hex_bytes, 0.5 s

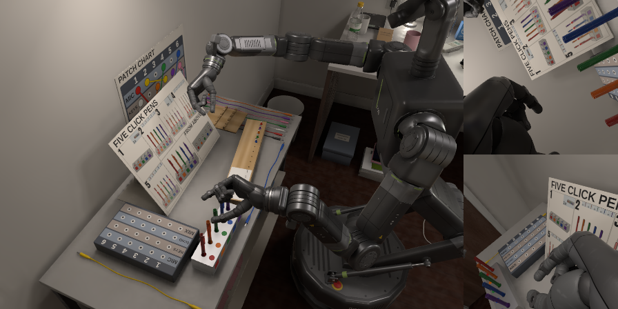R -72 637 842, 33 53 -78, -94 17 -29, 4, tips 15 33 124, 16 61 125, 6 43 75, -10 40 66, -21 39 60. L -48 686 514, -91 22 -36, 37 2 -93, 36, tips 15 -12 125, 15 -83 126, 6 -43 74, -10 -40 66, -22 -39 60. Base. Camera 1695, 0 70 71, 100 0 0

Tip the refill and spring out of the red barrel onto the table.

8037FB803800800800F48800800800800800800800800800800800800800800800AEEA6B6F4C246B7899EC77FE7438018018C67FF800800800800800800800800800800800800
